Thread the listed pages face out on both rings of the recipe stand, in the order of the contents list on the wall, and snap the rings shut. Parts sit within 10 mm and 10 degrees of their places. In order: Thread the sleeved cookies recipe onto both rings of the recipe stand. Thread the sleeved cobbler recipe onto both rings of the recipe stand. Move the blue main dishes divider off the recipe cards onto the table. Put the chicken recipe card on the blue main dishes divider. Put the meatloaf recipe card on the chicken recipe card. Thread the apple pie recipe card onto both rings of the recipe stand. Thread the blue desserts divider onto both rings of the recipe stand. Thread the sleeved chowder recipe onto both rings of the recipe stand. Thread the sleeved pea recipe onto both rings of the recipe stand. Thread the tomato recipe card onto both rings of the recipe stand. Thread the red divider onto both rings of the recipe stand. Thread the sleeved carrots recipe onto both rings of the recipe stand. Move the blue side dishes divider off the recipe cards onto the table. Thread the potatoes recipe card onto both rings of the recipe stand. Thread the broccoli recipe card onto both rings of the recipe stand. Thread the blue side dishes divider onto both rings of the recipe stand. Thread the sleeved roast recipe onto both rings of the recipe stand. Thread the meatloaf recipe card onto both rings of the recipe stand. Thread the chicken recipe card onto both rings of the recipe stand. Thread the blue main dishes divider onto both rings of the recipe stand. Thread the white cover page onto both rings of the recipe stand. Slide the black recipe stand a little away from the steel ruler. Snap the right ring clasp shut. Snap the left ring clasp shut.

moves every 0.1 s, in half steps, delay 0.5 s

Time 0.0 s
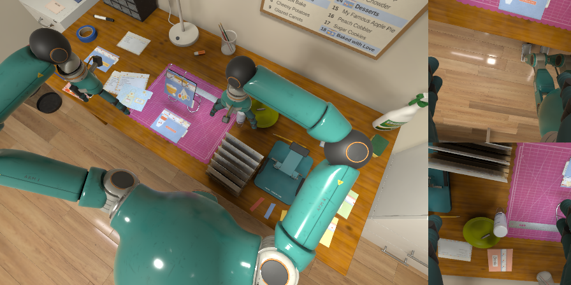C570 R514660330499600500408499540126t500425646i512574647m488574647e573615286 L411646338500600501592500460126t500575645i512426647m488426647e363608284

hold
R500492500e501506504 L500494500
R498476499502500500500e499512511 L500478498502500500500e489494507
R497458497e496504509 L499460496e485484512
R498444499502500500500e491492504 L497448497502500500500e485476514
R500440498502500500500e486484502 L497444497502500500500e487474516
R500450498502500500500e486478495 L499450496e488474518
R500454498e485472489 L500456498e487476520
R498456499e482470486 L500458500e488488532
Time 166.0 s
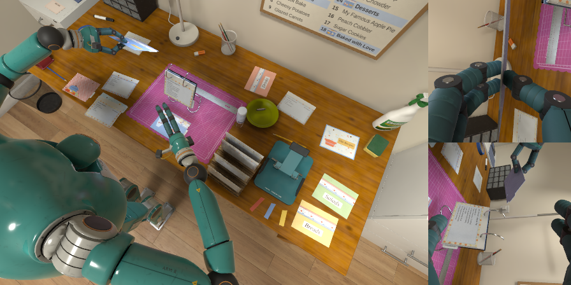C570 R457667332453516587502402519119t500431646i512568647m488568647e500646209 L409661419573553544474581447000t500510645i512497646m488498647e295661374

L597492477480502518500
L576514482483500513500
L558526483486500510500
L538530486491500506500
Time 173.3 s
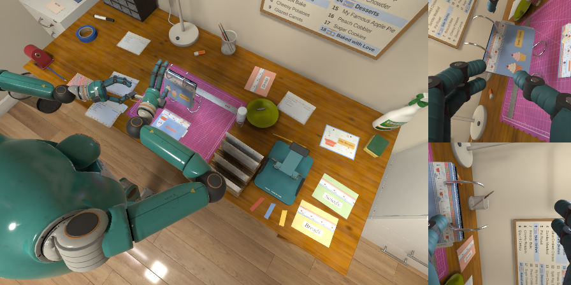C570 R453665376529521593512402518119t500431646i512568647m488568647e495659272 L407685379596520520492588453029t500524645i512477646m488477647e281652369

R519514551 L459432469532546512500
R498506532 L461434469530548511500
R488500518 L463432470522548507500
R491500506 L466434472515546502500
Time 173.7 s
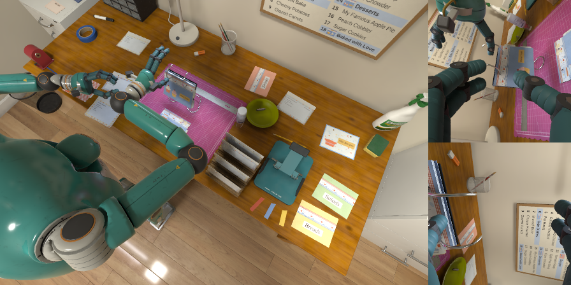C570 R452665391551528582514404524119t500431646i512568647m488568647e481657293 L396674375599517499484592465029t500524645i512477646m488477647e268655357

R495498489 L473446476508536498500
R497494472 L483464484503524495500
R494486452e523498484 L492480492501514496500e508516506
R496482437e531498476
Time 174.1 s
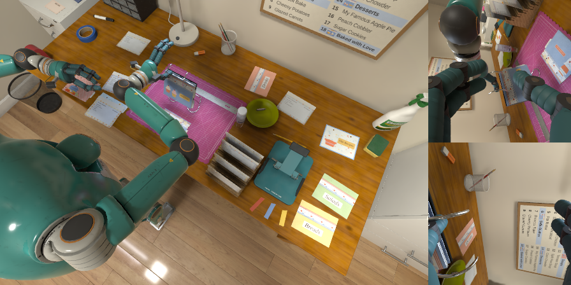C570 R455667400554528579515404524119t500431646i512568647m488568647e474657299 L387660368592528472469595495029t500524645i512477646m488477647e264646356

R534488431e550500454
R575496439e567498431
R591506462e563496430
R582512491e544494447
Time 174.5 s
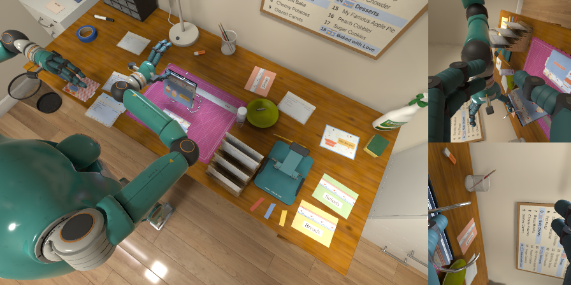C570 R453666396554528580515404524119t500431646i512568647m488568647e474658299 L382650364584529453471595507029t500524645i512477646m488477647e266644358

R557514520
R528512536
R506508531
R498504515
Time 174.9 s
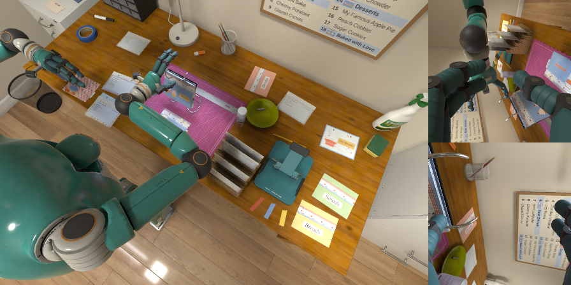C570 R462664383554528580515404524119t500431646i512568647m488568647e484657289 L382650363583529452471596508029t500524645i512477646m488477647e267645359

R495498495
R495494481
R483488459
R468482440500496500500e515498480
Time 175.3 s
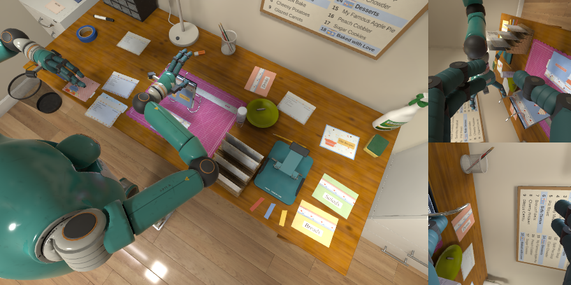C570 R473667387554528579515404524119t500431646i512568647m488568647e489657283 L382650364583529452471596508029t500524645i512477646m488477647e267645359

R466484422505482503500e536496445
R470494409509466504500e555496401
R481502410514454507500
R490506422520448507500
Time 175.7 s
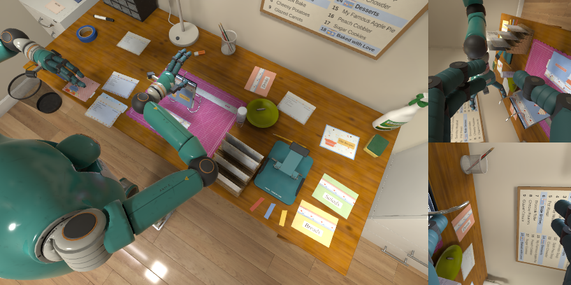C570 R472666385554528580515404524119t500431646i512568647m488568647e489657283 L382650363583529452471596508029t500524645i512477646m488477647e267645359

R493508425523446509500
R493510423520444507500
R489510418511444503500
R489510416502442501500
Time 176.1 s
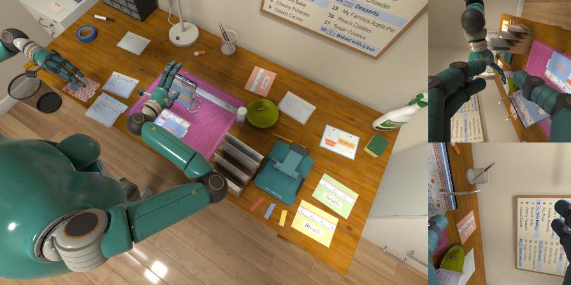C570 R464664369538525589512403522119t500431646i512568647m488568647e496657271 L382650364583529452472596508029t500524645i512477646m488477647e267645359

R488508421496442499500
R487510427493446496500
R490508445495458497500
R495506464498472500500
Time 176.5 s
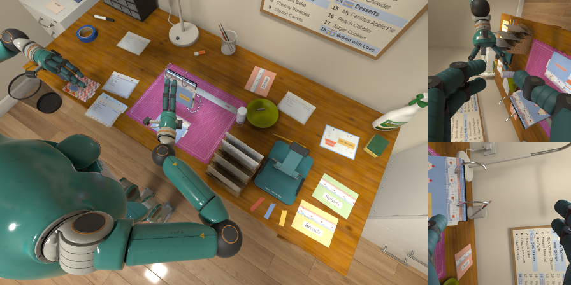C570 R461665353500512599511401512119t500431646i512568647m488568647e504654238 L382650364583529452472596508029t500524645i512477646m488477647e267645359

R497502482500486502500
hold
hold
R500500502
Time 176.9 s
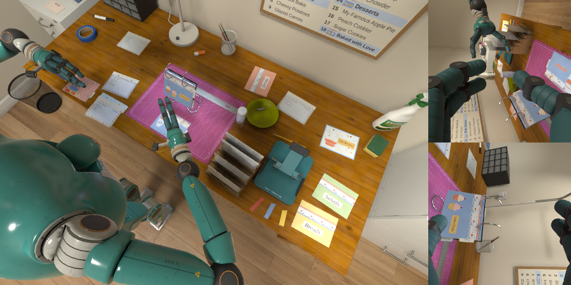C570 R458667336462516591503402518119t500431646i512568647m488568647e502644214 L382650363583529452472596508029t500524645i512477646m488477647e267645359

hold
hold
R508498500500494492500t500507500i500492500m500492500 L505500497498498499500
R515496500500490485500t500512500i500488500m500488500e505482505 L509500494497498497500
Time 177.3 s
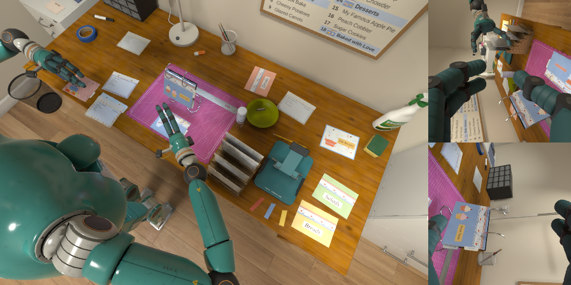C570 R457667332453515587502402519119t500431646i512568647m488568647e501646210 L382650364583529452471596508029t500524645i512477646m488477647e267645359

R522494507498486476500i500488500m500488500e511464518 L513500493495496495500
R527492516495482466500t500507500i500488500m500488500e517448533 L517500494494492491500
R529490532493482458500t500505500i500488500m500488500e521440550 L519500493491488488500
R525492547490486455500t500505500i500488500m500488500e521440567 L519502493488488486500
R520490553488488452500t500506500i500488500m500488500e518438572 L521500493485486483500
R517488551488490452500t500508500i500488500m500488500e513440573 L523498492485484483500
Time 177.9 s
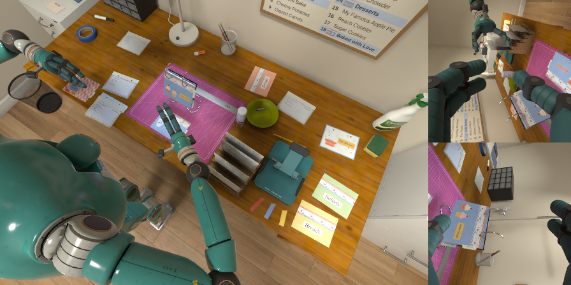C570 R458667332451518585496402518106t500438646i512561647m488561647e501644210 L383650363584527453472596506029t500524645i512477646m488477647e267646359

R518490545488490452500t500509500i500488500m500488500 L525500492483484484500
R520490536488490452500t500509500i500488500m500488500 L527500493483484484500
R522488523489490451500t500509500i500488500m500488500 L527498493485484483500
R524490512488490452500t500510500i500488500m500488500 L529500491485484483500
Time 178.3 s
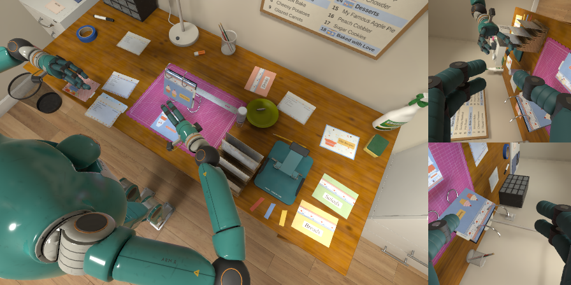C570 R464666339449536578467408521083t500446646i512546647m488546647e505632221 L387650361589517457480598498029t500524645i512477646m488477647e267651357

R527490501488488452500t500512500i500488500m500488500 L532498490483482484500
R527490493488486454500t500512500i500489500m500489500 L539500490484482486500
R530492482487482456500t500513500i500495500m500494500 L545500489485484489500
R535492475485480456500t500513500i500496500m500496500 L550500487486486493500
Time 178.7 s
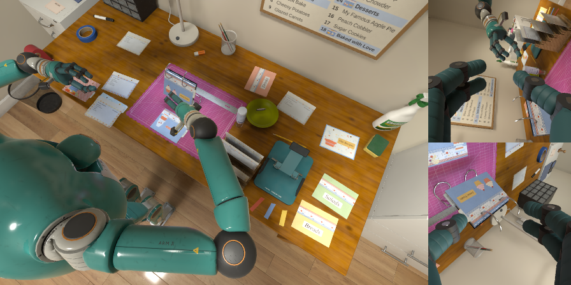C570 R468664348460560569436428525059t500456646i512532647m488532647e507622235 L392649360594501467493599485029t500524645i512477646m488477647e268661354

R539492465485478456500t500507500i500499500 L552500485492490502500
R543492458485476458500t500504498i500494498m500495498 L551500483498496509500
R547492451484472463500t500504500i500499500m500499500 L542502485504504517500
R552494445483470465500t500506498i500497499m500497499e494478469 L531502486508510523500
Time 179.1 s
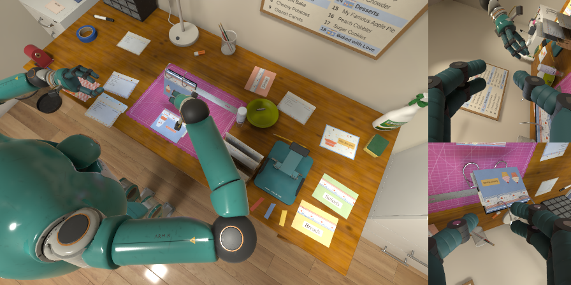C570 R474662348479577560413457524032t500469646i512518647m488518647e507616242 L399648358597487480508596473029t500524645i512477646m488477647e272670351

R557492440484466469500t500511497i500494498m500493498e493478456 L520502489512512522500
R561492439485462473500t500502500i500501500m500501500 L512500491512514522500
R563496438482458480500m500503501 L506504492512516522500
R564490442485456483500 L500500494513518519500
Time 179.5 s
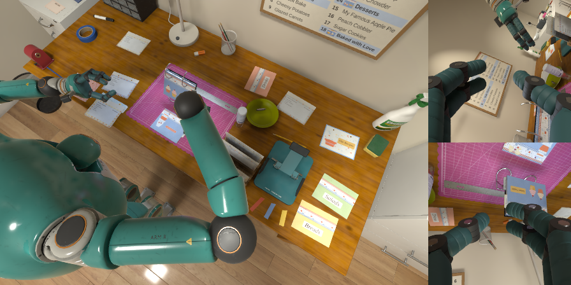C570 R482660341496587549401489512017t500480646i512514646m488514647e506611241 L411648355598485488510594468029t500524645i512477646m488477647e279666361

R565492446486454487500i500502501 L494500493515518517500
R564492451488452486500 L490500492516518514500
R562494459490452484500 L485500491516520513500
R559500466493456479500 L481500490516520513500
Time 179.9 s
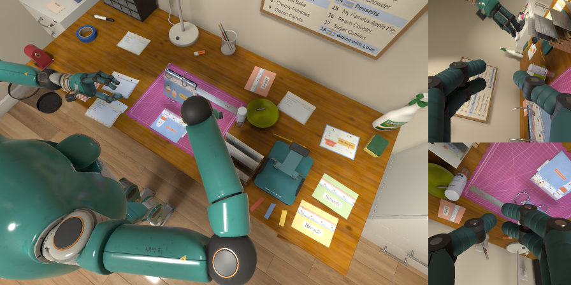C570 R494659328506592538402512487004t500488643i512510645m488509645e505607232 L416649352598502479493597475029t500524645i512477646m488477647e284645373

R556512477495462472500 L477500491515520509500e493494496
R550524487498468468500 L477500489512520505500
R539540498499476471500 L481500488509516502500
R530548505499484480500 L486498487508512500500
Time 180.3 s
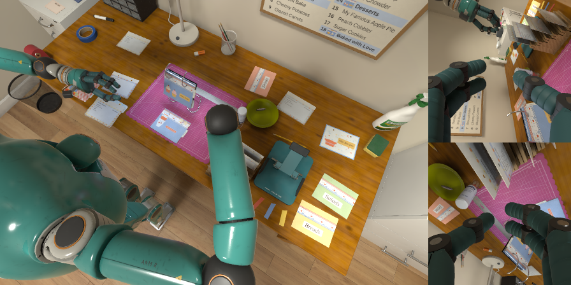C570 R508657316505595531414520454011t500485645i512514646m488514646e503606223 L415649350593517468478597487029t500524645i512477646m488477647e286632376

R518544508499492488500 L495500489506508499500
R510532506 L504500491
R501516504
hold
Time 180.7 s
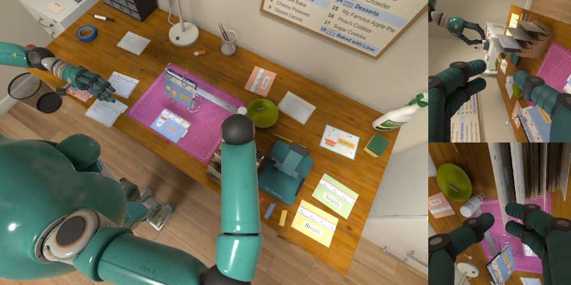C570 R520660310515594529435532431011t500485645i512514647m488514646e502607219 L410650348586527457471596501029t500524645i512477646m488477647e285630375

hold
R500500500
R500502500
R500510500
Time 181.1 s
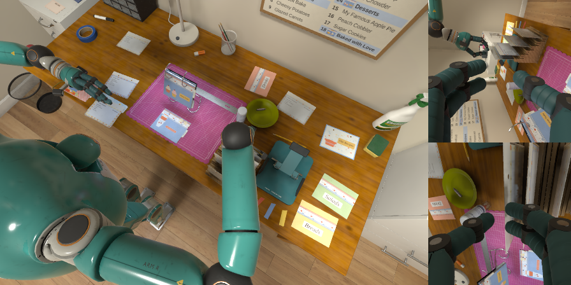C570 R525668311522593530444537426011t500485645i512514647m488514646e503609220 L409650346583528453472596507029t500524645i512477646m488477647e285630375

R500520500
R500528502
R500530502500498500500
R500528500
R500522498
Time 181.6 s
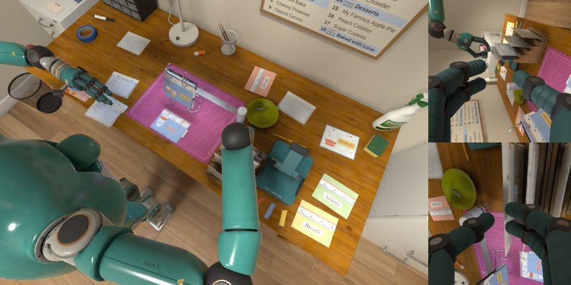C570 R525669311523593530444537426011t500485645i512514647m488514646e503609220 L409650345583528453472596507029t500524645i512477646m488477647e285630376

R500514500
R500506500
hold
hold
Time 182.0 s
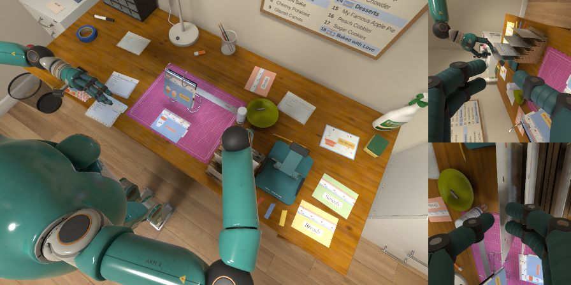C570 R525675311522593530445537426011t500485645i512514647m488514646e503611221 L409650345583528453472596507029t500524645i512477646m488477647e285630376

Rt500503500i500496500m500496500
Rt500504500i500495500m500495500
Rt500504500i500495500m500495500
Rt500504500i500495500m500495500
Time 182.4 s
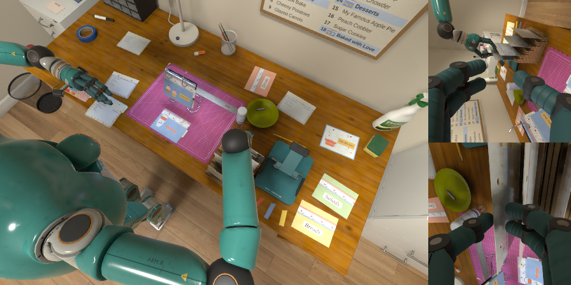C570 R525678311522593530445537425011t500485645i512514647m488514646e504612221 L409650345583528453472596507029t500524645i512477646m488477647e285630376

Rt500504500i500495500m500495500
Rt500504500i500495500
Rt500503499i500498499m500498499
Rt500507496i500495497m500495497
Rt500510495i500493496m500493496
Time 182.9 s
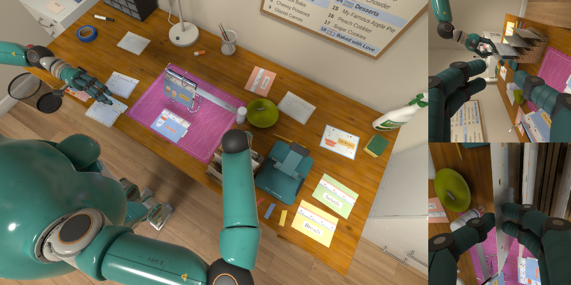C570 R525678311522593530445537425003t500489645i512510647m488509647e504612221 L409650345583528453472596507029t500524645i512477646m488477647e285630376

hold
Rt500510496i500492497m500492497
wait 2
R502490501497500503500
R503478503493500506500e502490514
R503468505484500510500
R503460505475500517500
R506444507470500520500
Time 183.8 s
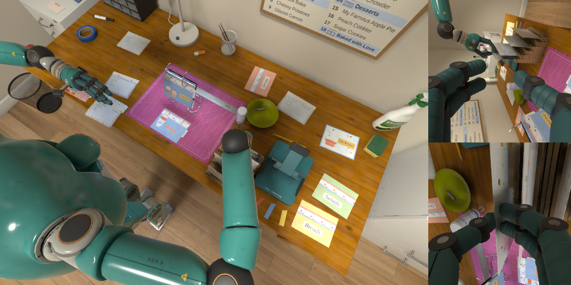C570 R525678311522593530445537425000t500492645i512507646m488506646e504612221 L409650345583528453472596507029t500524645i512477646m488477647e285630376

R506432507468500521500
R501416506475500517500
R495406505485502512500
R475414508488512519500
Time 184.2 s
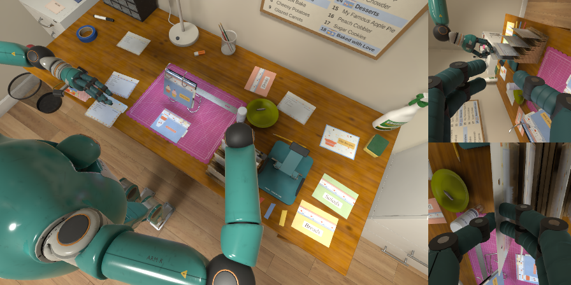C570 R525674311518595524443530423000t500492645i512507647m488506646e504611224 L409650345583528453472596507029t500524645i512477646m488477647e285630376

R451436517487520530500
R428472533489530536500
R414502549495540536500e497504538
R407518557499544535500
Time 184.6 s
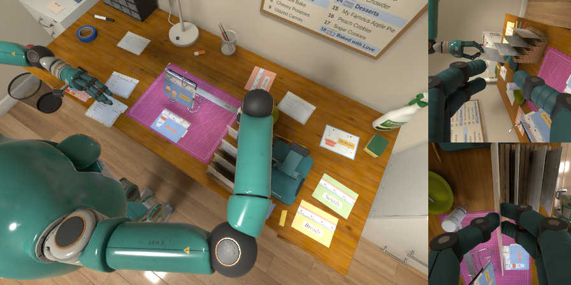C570 R526660312503600504441505420000t500493645i512507647m488506647e505609238 L409650345583528453472596507029t500524645i512477646m488477647e285630376

R407520557499544537500
R412520550494540541500
R420520541491534546500i500491496m500491496
R427518529488528549500
